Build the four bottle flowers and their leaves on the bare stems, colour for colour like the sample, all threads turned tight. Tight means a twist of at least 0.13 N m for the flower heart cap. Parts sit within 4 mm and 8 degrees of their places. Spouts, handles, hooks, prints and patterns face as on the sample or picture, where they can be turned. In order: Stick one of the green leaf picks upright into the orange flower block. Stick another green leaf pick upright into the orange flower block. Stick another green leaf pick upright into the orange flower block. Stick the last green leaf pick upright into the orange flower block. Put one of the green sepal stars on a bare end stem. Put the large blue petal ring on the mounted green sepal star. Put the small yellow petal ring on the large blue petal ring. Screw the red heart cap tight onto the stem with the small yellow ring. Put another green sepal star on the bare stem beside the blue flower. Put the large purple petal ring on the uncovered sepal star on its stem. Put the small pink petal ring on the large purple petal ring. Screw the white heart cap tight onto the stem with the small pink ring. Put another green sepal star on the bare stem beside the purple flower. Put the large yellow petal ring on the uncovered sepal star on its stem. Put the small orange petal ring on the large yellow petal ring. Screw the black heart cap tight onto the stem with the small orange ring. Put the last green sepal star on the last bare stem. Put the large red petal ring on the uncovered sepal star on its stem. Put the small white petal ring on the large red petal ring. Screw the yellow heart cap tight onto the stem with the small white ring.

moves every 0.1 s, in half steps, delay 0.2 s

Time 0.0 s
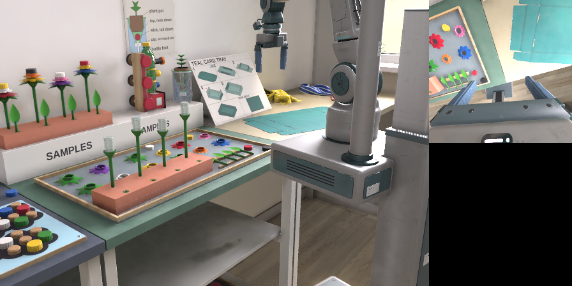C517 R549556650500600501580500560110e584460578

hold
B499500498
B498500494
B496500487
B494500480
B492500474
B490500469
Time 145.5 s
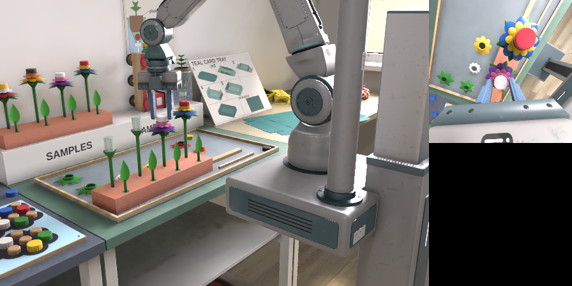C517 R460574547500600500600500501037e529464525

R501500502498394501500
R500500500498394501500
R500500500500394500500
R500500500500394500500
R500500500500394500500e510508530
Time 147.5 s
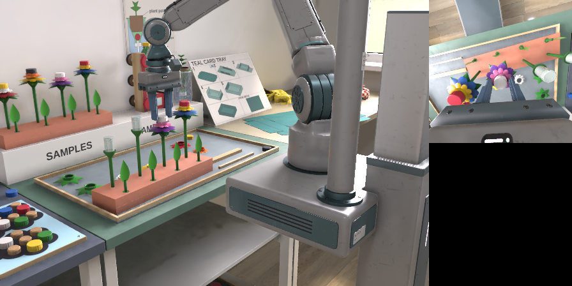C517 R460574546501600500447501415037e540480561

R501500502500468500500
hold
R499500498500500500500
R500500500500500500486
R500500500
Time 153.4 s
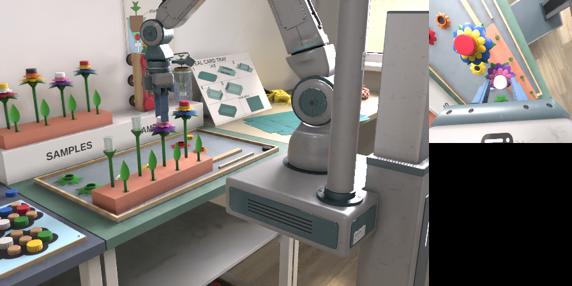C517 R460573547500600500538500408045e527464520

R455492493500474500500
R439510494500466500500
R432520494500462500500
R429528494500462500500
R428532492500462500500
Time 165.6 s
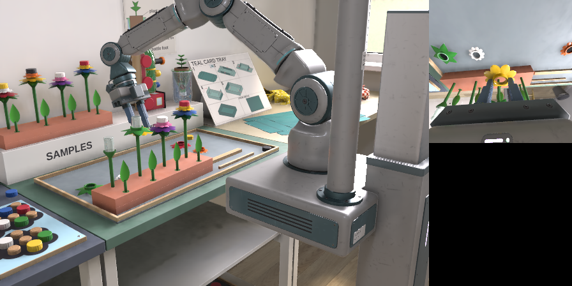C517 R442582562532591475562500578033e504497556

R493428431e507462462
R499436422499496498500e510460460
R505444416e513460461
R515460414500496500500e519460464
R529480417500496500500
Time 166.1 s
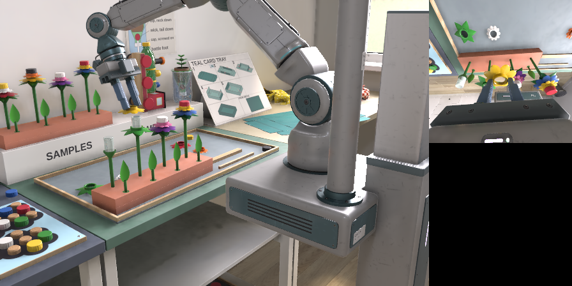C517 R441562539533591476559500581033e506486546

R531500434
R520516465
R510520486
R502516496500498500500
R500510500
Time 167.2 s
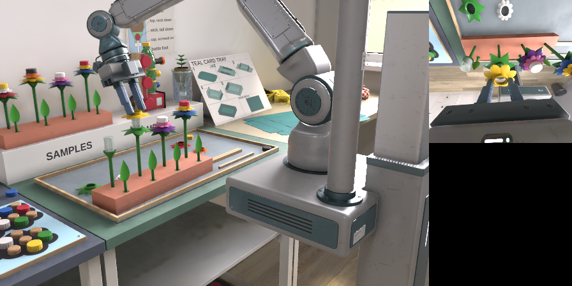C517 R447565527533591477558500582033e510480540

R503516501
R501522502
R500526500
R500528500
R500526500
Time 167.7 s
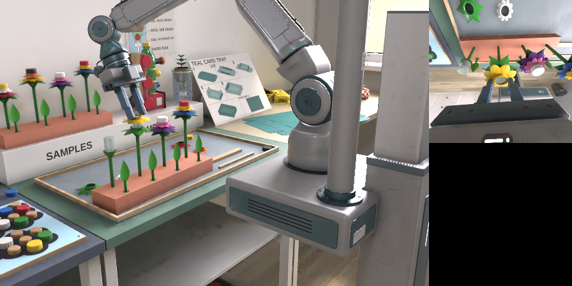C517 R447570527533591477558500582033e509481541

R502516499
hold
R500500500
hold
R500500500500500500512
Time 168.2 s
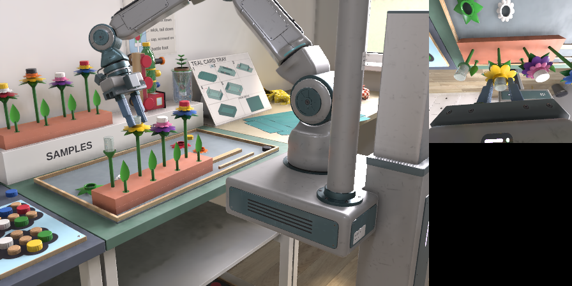C517 R447573527533591477558500582033e508482542

hold
hold
hold
R501498502
R498484501
R499468503
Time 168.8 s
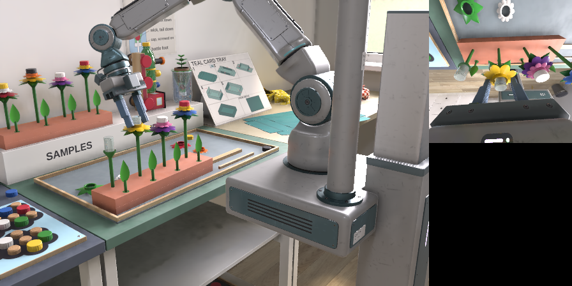C517 R447573527533591477558500582045e508482542

R494460513501500502500
R492460532502500503500
R495480563503498505500
R503504589505498508500
R513522601507498510500e524506537
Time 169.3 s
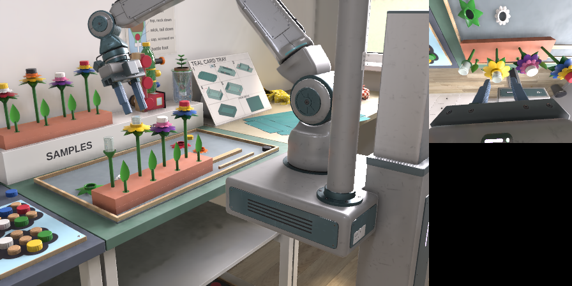C517 R446565537530593479557500582045e511481542

R525530601507498510500
R532534596507498510500
R534536592507496510500
R537540593507496510500
R540542591507498510500
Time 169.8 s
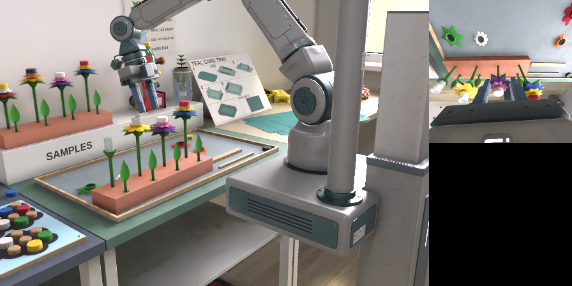C517 R452572562523596485555500583045e518482551

R542542590507498510500
R541544585507498510500
R541546585507498510500
R545548583507498510500e532518539
R545550580507496510500
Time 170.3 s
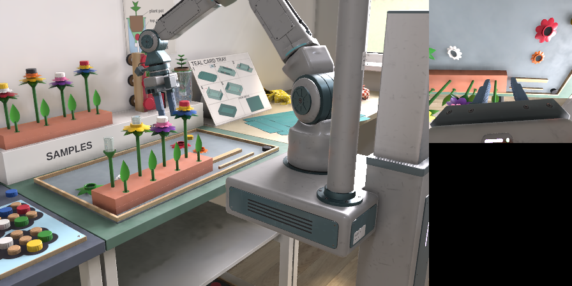C517 R463585586514599490553501585045e525484559

R547552579507496510500
R548556574507498510500
R551562567507498510500
R551566553507498510500
R547570536508498509500
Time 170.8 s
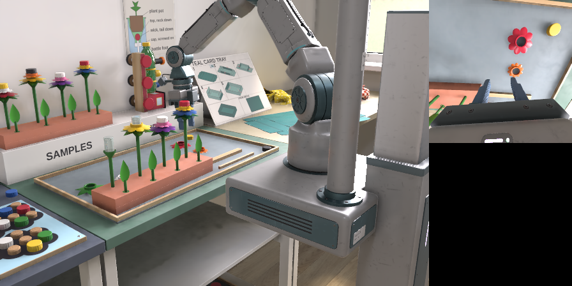C517 R477600607505600496551501586045e534490570

R534558519
R516542506
R503524501501500502500
R499512498
R500504500500500500500
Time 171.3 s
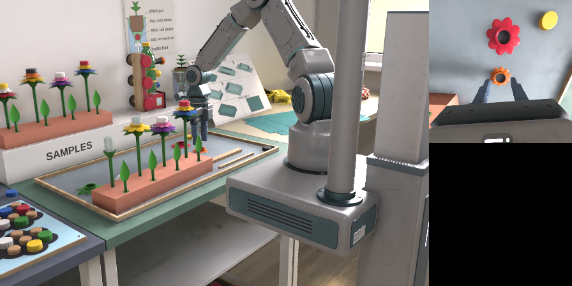C517 R484614612500600500550500586045e536495575

hold
hold
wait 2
R500502500500510500500
R500504500500520500500
R500504500500526500500
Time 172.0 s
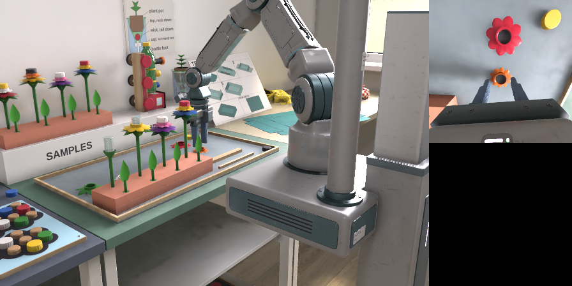C517 R484614612500600500551500586045e536495575

R500504500500530500500
R500506500500532500500e494500499
R500506500500534500500
R501506502500534500500
R500504500500532500500
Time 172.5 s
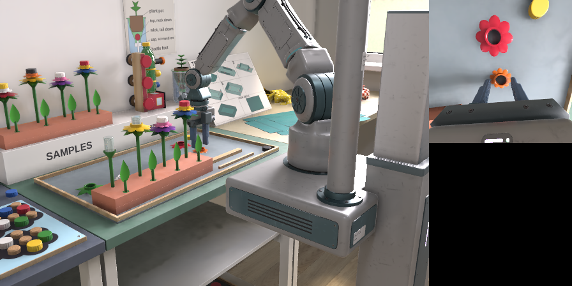C517 R484616612500600500572500569045e534495574

R500504500500528500500
R500506500502524499500
R500510500502516499500
R499514498
hold
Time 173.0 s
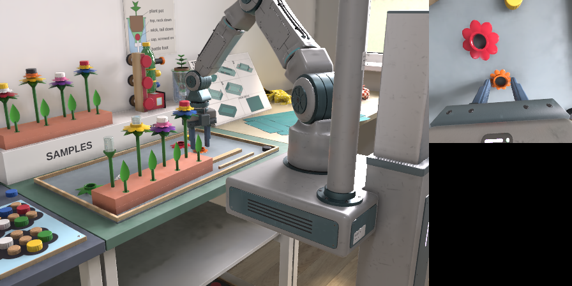C517 R484617613500600500588500547045e530495573

hold
R500500500500500500486
hold
hold
hold
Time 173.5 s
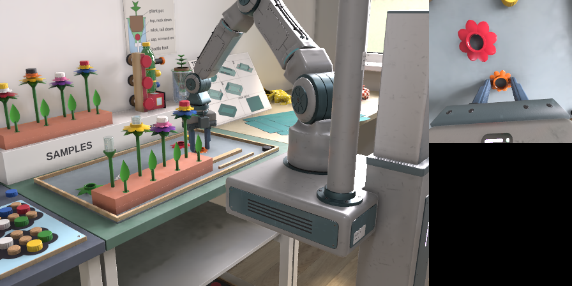C517 R484619612500600500589500546033e530496573

R502500499
R500486500
R494468502500498500500
R473446503500494500500
R451434498500492500500
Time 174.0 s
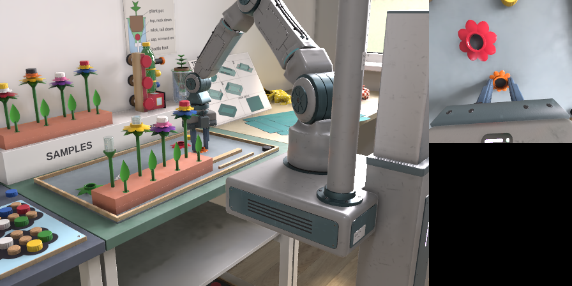C517 R484617612500600500588500547033e531494572

R440430477500490500500
R443432456500488500500
R448434438500488500500e493466464
R454438430500488500500
R458442425500490500500
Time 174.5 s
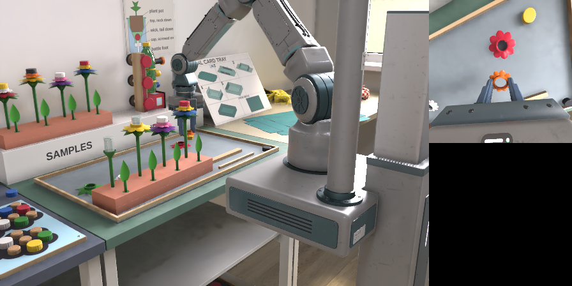C517 R470599606500600500584500554033e528486564

R460446421498490501500
R464448419497488499500
R465448418499488498500
R466450415500488500500
R468452411500488500500
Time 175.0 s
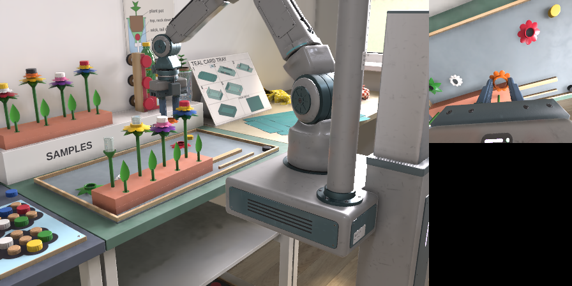C517 R459583585500600500577500563033e527477551

R471454411500488500500
R473456410500488500500
R474458409500490500500
R476460408500490500500
R475462407498488501500e501488468
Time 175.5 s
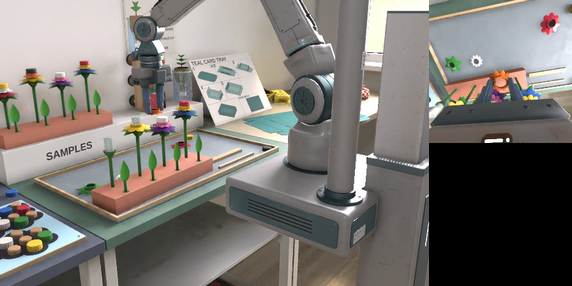C517 R451571560500600501570500571033e526470538

R479466406497488499500e500490471
R485476407499490498500e498490471
R491488413500490500500
R497506440500492500500
R500518471
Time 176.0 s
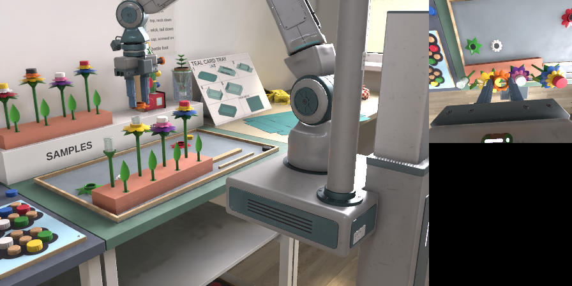C517 R446562534500600500562500578033e526467529

R502520492
R501514497
R500506500
hold
R501502502
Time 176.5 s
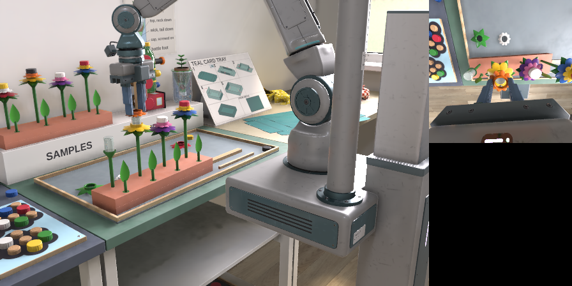C517 R446566528500600500560500580033e524467528

hold
hold
hold
R500504500
R500510500
R500516500
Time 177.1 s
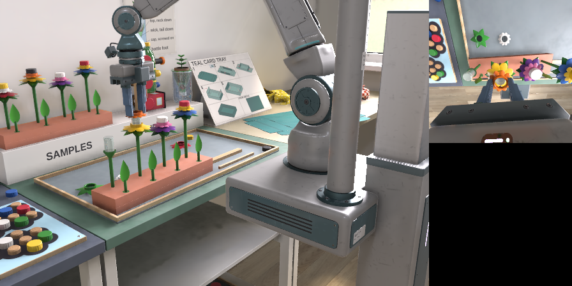C517 R446566528500600500560500580033e524467529

R500518500
R502520499
R502518499
R500510500
hold
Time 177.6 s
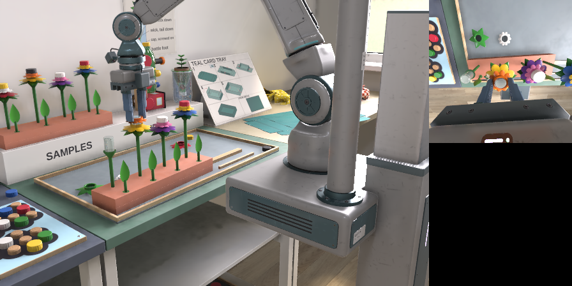C517 R446571528500600500560500580033e522468530

R500500500
hold
R500500500500498500506
hold
hold
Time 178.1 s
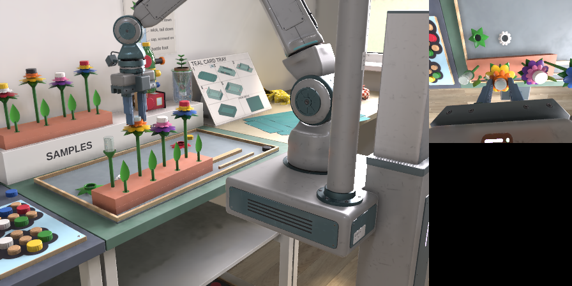C517 R446572528500600500560500580033e522469530

hold
R500498500
R501484502
R505466504
R524458515
R547462532500502500496
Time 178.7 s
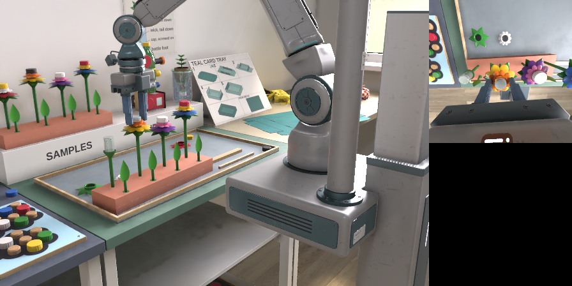C517 R446568528500600500560500580039e524467529

R569480548
R583502558
R588514562
R587520560
R586524559
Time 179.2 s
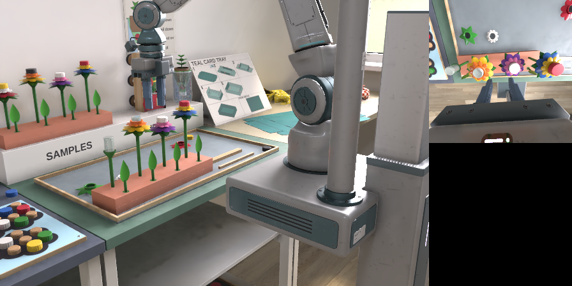C517 R462564540500600500560500580035e539461523

R584528560500502500500
R584530560
R584530562
R583530561
R581532559
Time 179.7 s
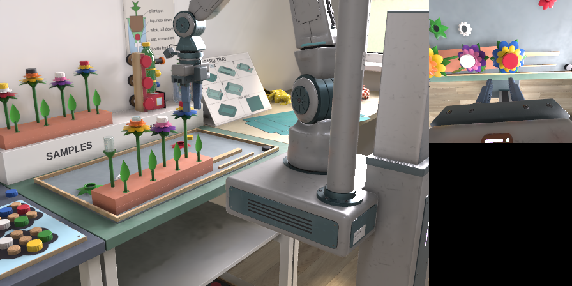C517 R486571556500600500561500579035e547459521

R580534560
R579536563500502500500e520508537
R579538563
R579538563
R575540561
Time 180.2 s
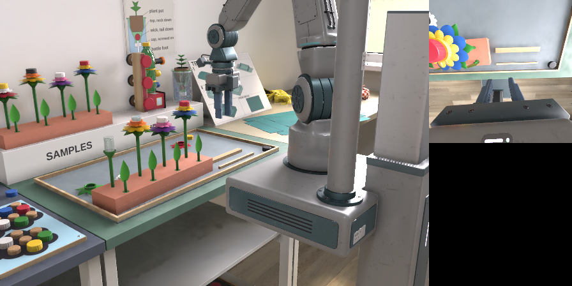C517 R508581574499600500562500579035e552461529

R575542564
R573544565
R571546566500502500500
R567548566
R559552569
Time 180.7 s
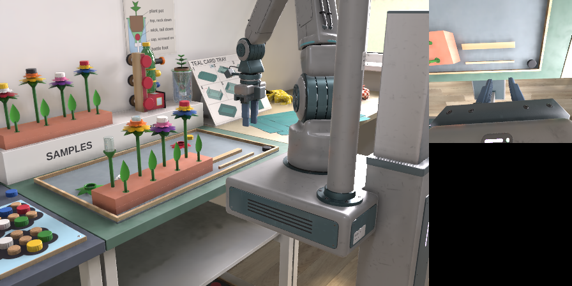C517 R529593591500600500562500579035e558467545

R545560569
R529564562
R513556542
R503542519
R497524507
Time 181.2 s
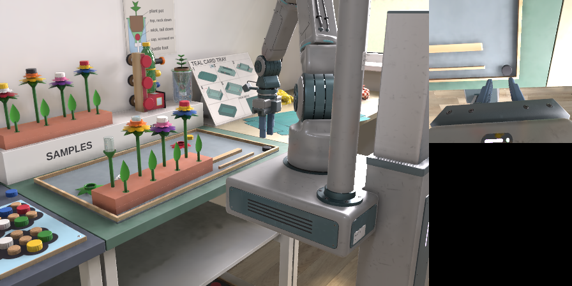C517 R541609609500600499562501578035e562479563

R498510501
R499504498
R499502498
hold
hold
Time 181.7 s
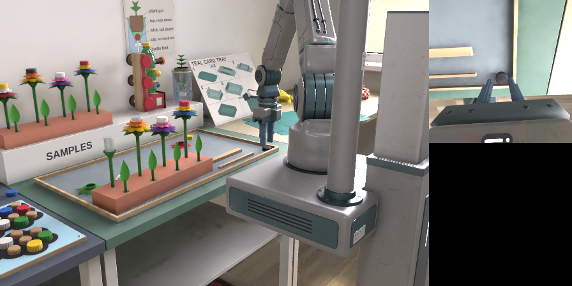C517 R541613610500600500562500578035e561481566

R500500500
hold
hold
R499518503
R501534504
R501528504
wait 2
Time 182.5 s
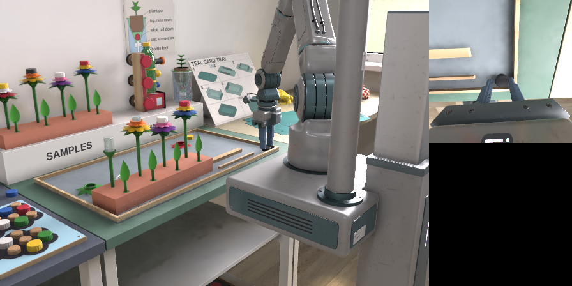C517 R541619611500600500562500578035e560484569

R500498500500502500488
hold
hold
hold
R500498500
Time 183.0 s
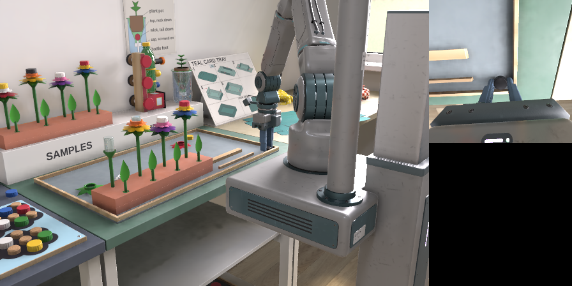C517 R541618611500600500563500578029e560484569

R502484499500500500493
R501468497500498500504e513480480
R503456491500488500500e518474472
R505452485500476500500e520470465
R498450475500468500500
R491448468500464500500
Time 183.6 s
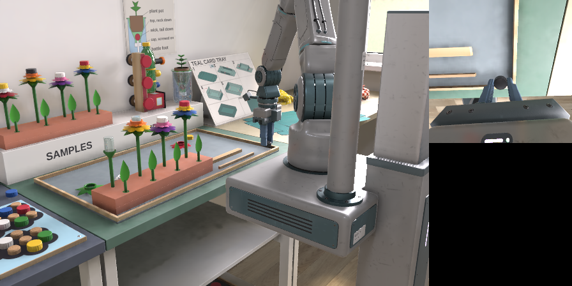C517 R542611610500600500558500582029e563479563

R482448464500462500500
R475454461498462501500
R469458460497462499500
R465460461500462500500
R459464460500462500500
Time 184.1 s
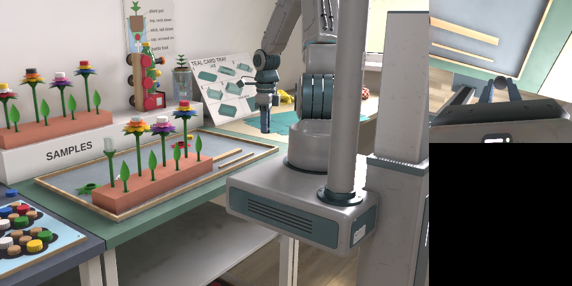C517 R537597601500600500526500596029e565470551

R459466460500462500500
R458468461498462501500
R458468461498462501500
R456470462500462500500
R455472460500462500500
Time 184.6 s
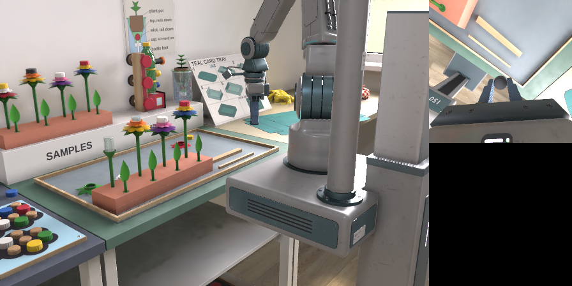C517 R526588589500600500490500599029e562464540

R453474461498462501500
R453474461498462501500
R453474461500462500500
R452476460500462500500
R452476462498462501500
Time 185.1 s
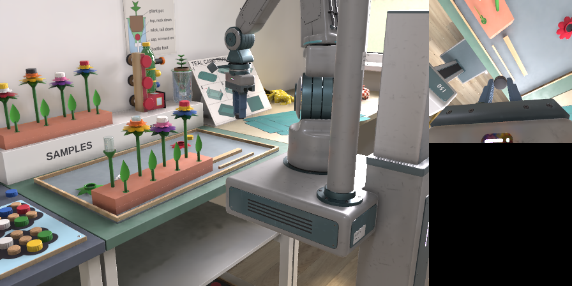C517 R514580579500600500455500589029e559461532

R453478464498462501500e495496489
R452478462500462500500e495498492
R449478462500462500500
R449480462500462500500
R450480463498462501500
